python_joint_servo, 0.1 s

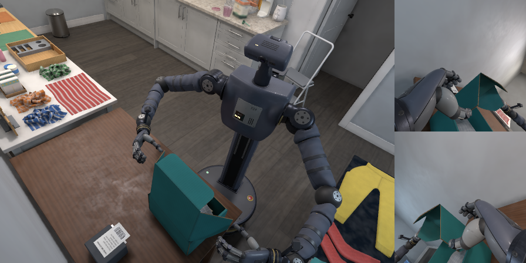R joints 4 65 -15 111 -14 17 154, 525 -234 269, 21 97 -9, 96 -18 22, 72, tips 15 4 125, 21 91 126, 4 91 125, -13 91 121, -27 91 109. L joints 57 46 -57 62 -17 59 160, 629 195 269, -26 -96 -10, -93 28 -22, 73, tips 15 -3 124, 21 -90 126, 4 -91 125, -12 -92 122, -28 -92 108. Torso joints 703. Base. Camera 993 201 1057, -63 -32 -71, -55 83 11
right.servo_j([0.068, 1.136, -0.264, 1.937, -0.237, 0.301, 2.682])
right.gripper.move(0.072)
right.move_thumb(0.015, 0.004, 0.125)
right.move_index(0.021, 0.091, 0.126)
right.move_middle(0.004, 0.091, 0.125)
right.move_ring(-0.013, 0.091, 0.121)
right.move_little(-0.027, 0.091, 0.109)
left.servo_j([0.989, 0.801, -0.995, 1.087, -0.297, 1.030, 2.785])
left.gripper.move(0.073)
left.move_thumb(0.015, -0.003, 0.124)
left.move_index(0.021, -0.090, 0.126)
left.move_middle(0.004, -0.091, 0.125)
left.move_ring(-0.012, -0.092, 0.122)
left.move_little(-0.028, -0.092, 0.108)
torso.move(0.703)
base.move(0.000, 0.000, 0.000)

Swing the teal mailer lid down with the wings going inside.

right.servo_j([0.375, 1.180, -0.529, 1.852, -0.189, 0.315, 2.723])
right.move_thumb(0.015, 0.003, 0.125)
right.move_middle(0.004, 0.090, 0.125)
right.move_little(-0.027, 0.092, 0.109)
left.servo_j([1.096, 0.705, -1.035, 0.949, -0.339, 1.090, 2.838])
left.gripper.move(0.074)
left.move_index(0.021, -0.091, 0.126)
left.move_little(-0.028, -0.093, 0.108)
base.move(0.000, 0.000, -0.001)
